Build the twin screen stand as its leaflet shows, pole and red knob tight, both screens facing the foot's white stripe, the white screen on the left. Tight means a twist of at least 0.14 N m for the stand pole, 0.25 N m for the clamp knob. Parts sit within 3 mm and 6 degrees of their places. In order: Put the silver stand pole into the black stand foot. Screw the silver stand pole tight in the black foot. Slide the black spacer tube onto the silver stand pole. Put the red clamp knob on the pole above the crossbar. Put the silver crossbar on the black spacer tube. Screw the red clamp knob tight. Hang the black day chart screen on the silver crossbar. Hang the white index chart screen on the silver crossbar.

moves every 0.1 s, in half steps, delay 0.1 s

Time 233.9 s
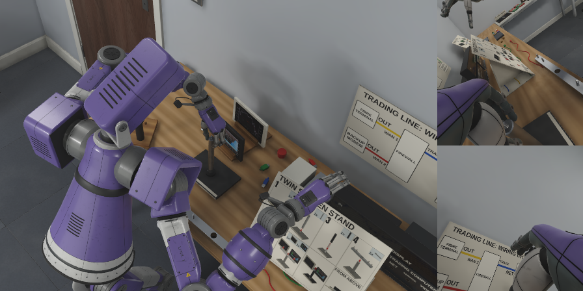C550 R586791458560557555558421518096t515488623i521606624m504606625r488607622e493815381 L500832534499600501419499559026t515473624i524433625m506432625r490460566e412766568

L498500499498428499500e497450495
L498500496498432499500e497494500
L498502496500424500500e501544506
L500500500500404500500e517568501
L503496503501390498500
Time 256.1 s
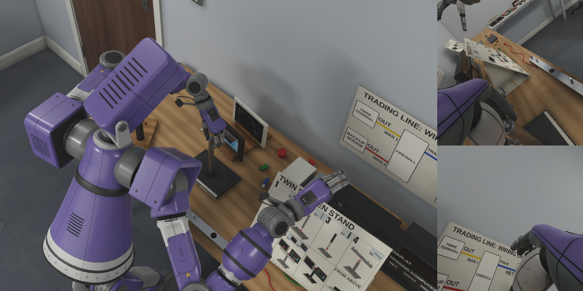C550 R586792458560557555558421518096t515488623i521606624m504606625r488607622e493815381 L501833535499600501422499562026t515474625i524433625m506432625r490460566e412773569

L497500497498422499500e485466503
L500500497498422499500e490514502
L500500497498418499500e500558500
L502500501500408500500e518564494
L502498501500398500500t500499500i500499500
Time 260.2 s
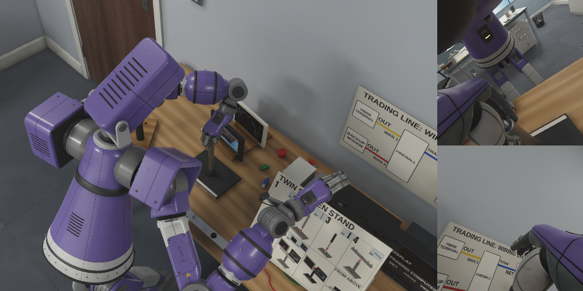C550 R586792458560557555558421518096t515488623i521606624m504606625r488607622e492815381 L501833534500600500566500575021t515470624i524435625m506433625r489457555e449779543

L500500500500488500500
L500500500500446500500
L499500502500406500500t500502501r500501504e424512575
L497500503498386499500i500499501r500501505
L496500502498380499500r500501505e389510582
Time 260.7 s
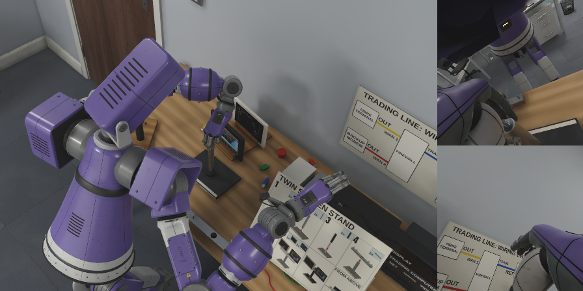C550 R586792458560557555558421518096t515488623i521606624m504606625r488607622e493815381 L501833535500600501528499596023t514472624i524435625m506433625r489458557e437781555

L497498500498380499500i500499500r501501504
L498498499498384499500t501501500i500499500r501501504
L498500499497390497500r500501504e409480542
L498500499498396496500m500499500e428450532
L498498499500408497500r500500502
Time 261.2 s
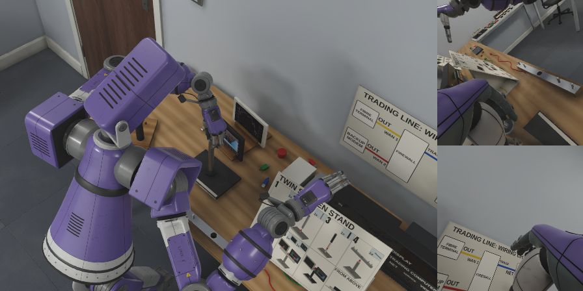C550 R586791458560557555558421518096t515488623i521606624m504606625r488607622e492815381 L501833535499600501434499576025t515474624i524433625m506433625r490460564e414777568

L498500499498414499500
L500500497498422499500e483472505
L498502496498418499500e490518502
L500500497498412499500e501564498
L502498501500402497500e520568491
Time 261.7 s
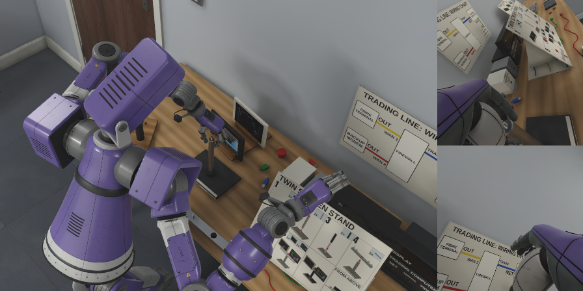C550 R586792458560557555558421518096t515488623i521606624m504606625r488607622e492815381 L500833534499600500401499510026t515474624i524433625m506432625r490459566e410776569

L502498501501392498500
L503498500500384500500t500496500i500504500m500504500
L504500498502382501500i500505500e591516461
L501502498502380501500t500496500m500505500
L501502498502380501500t500499500i499500500m500501500e600494444
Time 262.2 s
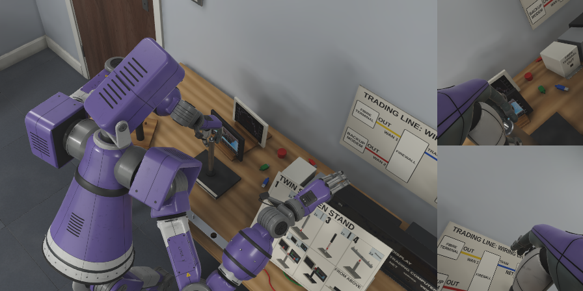C550 R586792458560557555558421518096t515488623i521606624m504606625r488607622e493815381 L501833534500600499435500424020t515471624i524437625m506435625r490459566e427784561

L498500499502416501500t500495499i499501499m500501499r500500499e570476459
L500498500503502503500t501492498i499503499m500503499r500500497
L497500500500578503500t501490497i500504499m500504498e447470537
L496502502500612503500i500504499m500505498r500500497
L497500503502618501500i500504499r500500497e407478548
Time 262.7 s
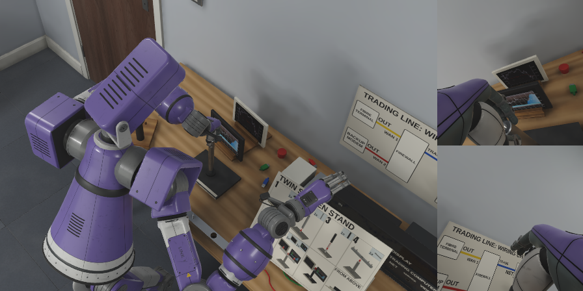C550 R586792458560557555558421518096t515488623i521606624m504606625r488607622e492815381 L501833534500600499444500417015t517468624i523439625m506437625r490459563e426778563

L497500503500620500500t498492498
L497500503500614500500t497492498r500500497e422482529
L499500504498602499500
L499500504498592499500r500499497
L501500506498586499500
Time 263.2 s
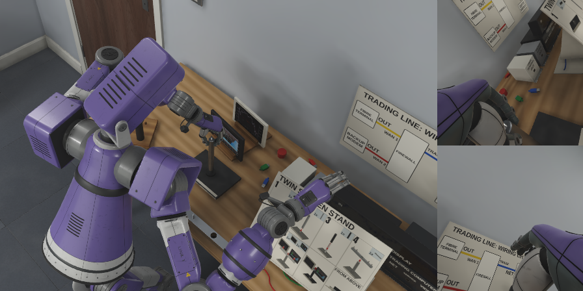C550 R586792458560557555558421518096t515488623i521606624m504606625r488607622e492815381 L500833534499600500400499500014t517468624i524440625m506437624r490459559e410774569

L502500507500586500500
L503500505500586500500t496492498r500499498
L503500505500592500500e532530490
L503500505498598499500
L505500504497604500500
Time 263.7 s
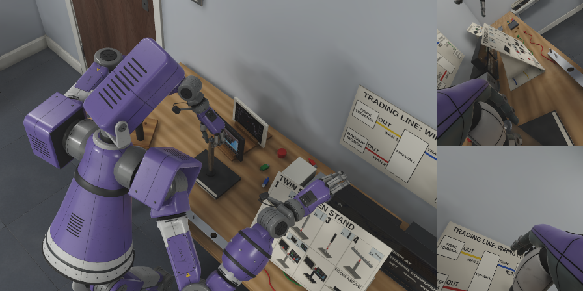C550 R586792458560557555558421518096t515488623i521606624m504606625r488607622e492815381 L500833534499600501428499569014t517467624i524439625m506437624r490458556e415779568

L506500502497614500500e595524456
L506500502498618499500
L507500501498618499500e612492432
L506500499500620500500
L507500498500620500500t495493498r500499500
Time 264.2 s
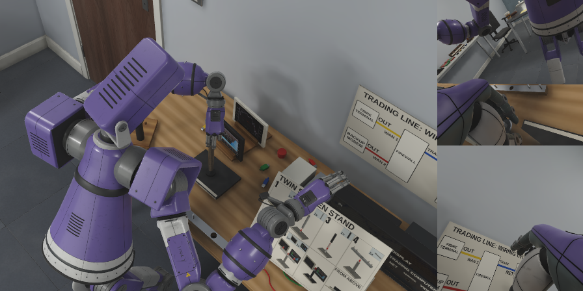C550 R586791458561557555558421518096t515488623i521606624m504606625r488607622e493815381 L500833535500600500519500598014t517467624i524439625m506436625r490458556e439781553

L505500497500594500500
L504498495500552500500
hold
hold
L504500495
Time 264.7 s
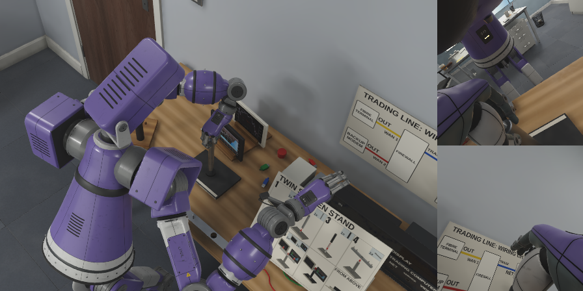C550 R586791458561557555558421518096t515488623i521606624m504606625r488607622e493815381 L500833535500600500566500575014t516467624i524439625m506436625r490457556e449780544

Lt498497499i499502500m500503500
Lt501500500i500499500m500501500
Lt500501500m500499500
Lt500501500i500498500m500498500
Lt499502500i500498500m500497500
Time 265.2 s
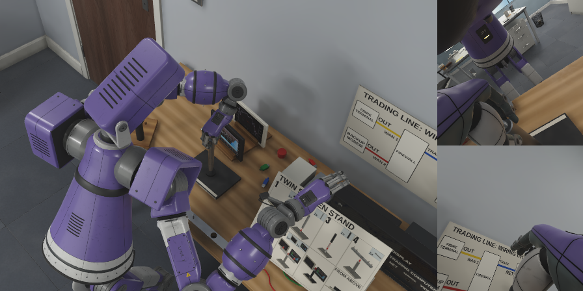C550 R586792458560557555558421518096t515488623i521606624m504606625r488607622e493815381 L501833535500600500566499575018t516469624i524437625m507435625r490457556e449780543

Lt499503500i500498500m500497500
Li500498500m500499500
Lm500501500
Lt500502500i500498500m500501500r500502504
Lm499500500r500503506
L500500500500478500500m500499500r500502507e490496515
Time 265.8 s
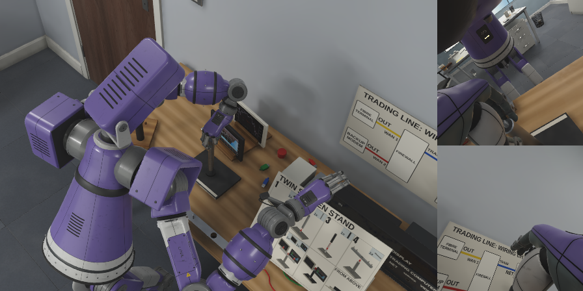C550 R586792458560557555558421518096t515488623i521606624m504606625r488607622e493815381 L501833534501600500566500575024t516472624i524433625m507433625r490458558e449780543

L499500502500438500500r500501506
L499500504500408500500r500500504
L497500503500396500500t499501500r500500503e410514576
L498498499498396499500
L498498499498396499500e403502563
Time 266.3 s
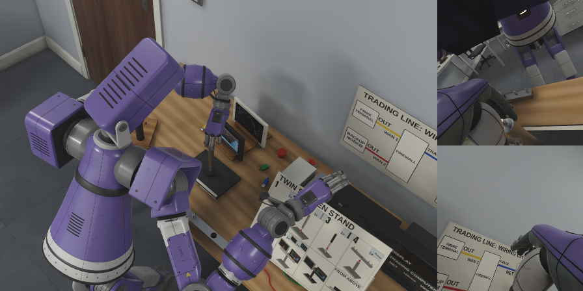C550 R586792458560557555558421518096t515488623i521606624m504606625r488607622e492815381 L501833535500600502509498600026t515473624i524433625m507432625r490460566e432781558

L498500499497394497500
L500500500498396499500e411482543
L498500499497398497500t500495500i500505500m500505500
L498498499497406497500
L500498497497414497500m500505500
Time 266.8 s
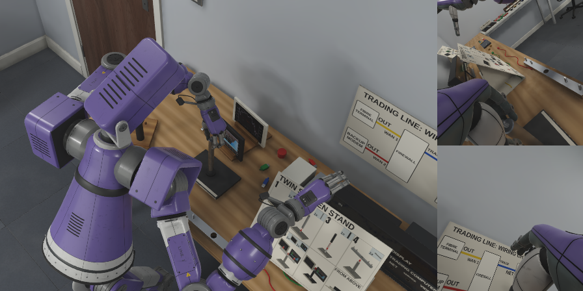C550 R586792458560557555558421518096t515488623i521606624m504606625r488607622e493815381 L500833535499600501427499569021t515472624i524435625m507435625r490459566e413776569

L500500497498420499500i499501500m500501500
L500500497500422500500t501494498i499503499m500502499r500500498e487488503
L500498497500446500500t502489497i499504499m499503498r500500497e490524502
L500500500498502499500i499505498m499504498
L502500501500556500500m500505498r500500497
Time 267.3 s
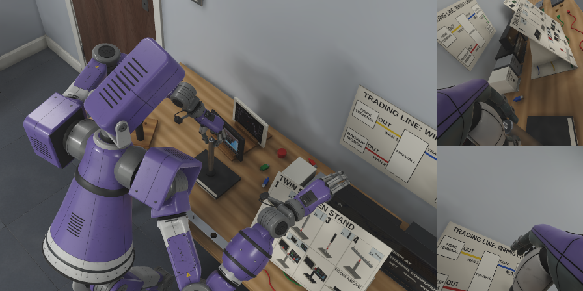C550 R586792458560557555558421518096t515488623i521606624m504606625r488607622e492815381 L500833534499600500401499517015t514469624i524438625m506438625r490459564e409775570

L503500503500580500500r500500497
L502500501500588500500t499491498i499505499m500504499
L502498501498592499500r500500497e544528484
L503500500498602499500t498491497
L503500500500612500500
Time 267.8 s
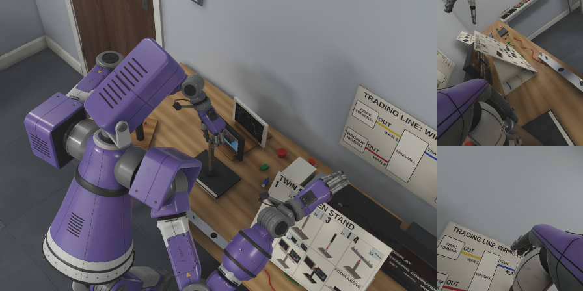C550 R586792458560557555558421518096t515488623i521606624m504606625r488607622e493815381 L500833535500600501438499578015t517468624i523437625m506438625r490459560e418781566

L503500500500616500500t497492498m500503499r500499498e604508448
L503500500499620502500r500499498
L501498498499622502500
L500500497502614501500t498493498r500499499e601482417
L498498499502580501500t499494498i500506498m500501499r500499499
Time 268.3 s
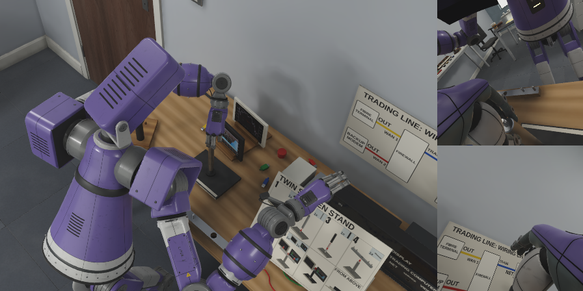C550 R586792458560558555559421518096t515488623i521606624m504606625r488607622e493815381 L501833535501600499534500594014t515467624i523436626m506439625r490458557e443781549

Lt498495499i500505499r500499499
Lt499498499i500503499m501498500r500499500
Li499505499r500500501
Li499504499m501500500
Lt501499500i500501500m499501500
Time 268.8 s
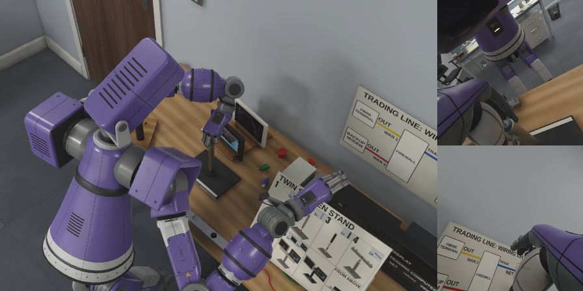C550 R586792458560557555558421518096t515488623i521606624m504606625r488607622e492815381 L501833535500600500555500583016t513468624i524437625m507437625r490457557e446780546

Lt501500500i500499500r500500499
L500500500t501501500i500498500m499500500
Lt500502500i500497500m500499500
Lt500502500i500497500m500498500
Lt500503500i500497500m500497499
Lt501503500m500497500r500501502
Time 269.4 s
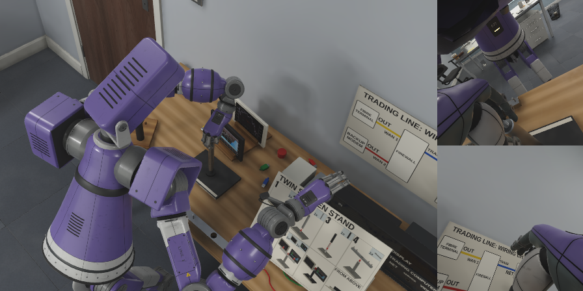C550 R586792458560557555558421518096t515488623i521606624m504606625r488607622e492815381 L501833534500600500555500583021t513471624i524433626m506436625r490457556e446780546

Lr500501505
Lm501498501r500502506
L500500500500496500500r500502506
L500500500500464500500r500501505
L500500500500424500500t501498500i500503499m500502500r500500504e436510559
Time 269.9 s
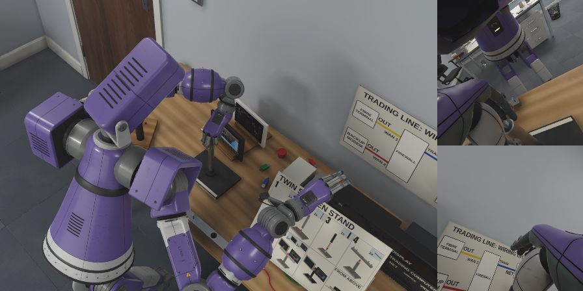C550 R586792458560557555558421518096t515488623i521606624m504606625r488607622e492815381 L501833534500600500553500585026t514473624i524432626m506433625r490460563e445780548

L497500503500398500500t501496500i500506500m500505500
L497500503498392499500i500505500
L498498499498390499500t500496500i500504500m500505500e397504563
L498498499498396499500i500500499m499500500
L498498499497430497500t500501500i500501500m500501500
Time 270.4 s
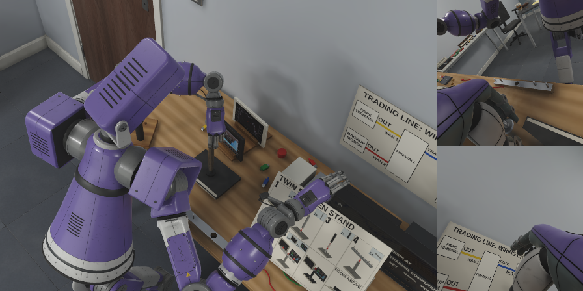C550 R586792458560557555558421518096t515488623i521606624m504606625r488607622e493815381 L501833535499600501469498595017t515470624i524437626m507438625r490460566e422781564

L500500500497472497500t502491498i499505499m500504498r500500499
L503500500498522499500t503481494i498511497m500510496r500500497
L503500500500560500500t503480493i498511497m499510496e551502475
L501500498500580500500t501482493r500500497
L500500500500586500500t500479492i498512496r500500497
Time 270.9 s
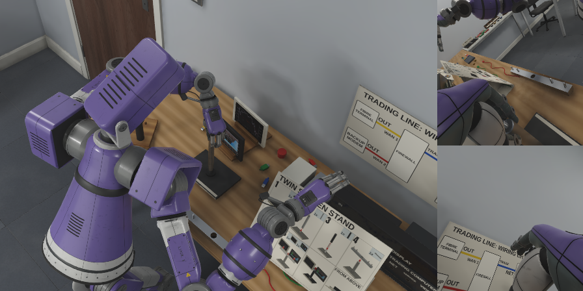C550 R586791458560557555558421518096t515488623i521606624m504606625r488607622e492815381 L501833535500600500473500596013t518467624i524438626m506440625r490460563e427782561

L500500500500584500500t498477491i498514495m500509496
L501498498502586501500t496477490i498515494r500500497e581486442
L501498498502584501500t494477491
L498498499502582501500t492477491r500499497
L497498500502556501500
